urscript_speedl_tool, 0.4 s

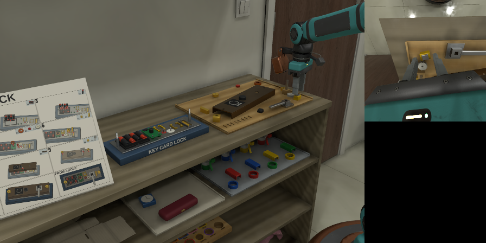R 440 543 1378, 0 100 0, -67 0 -74, 38. Base. Camera 592, -2 43 90, 100 4 0

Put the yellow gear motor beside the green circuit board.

speedl(in_tool([0.000, -0.002, 0.013, 0.00, 0.00, 0.02]), a=5)
rq_move(166)
set_base([0.000, 0.000, 0.000])
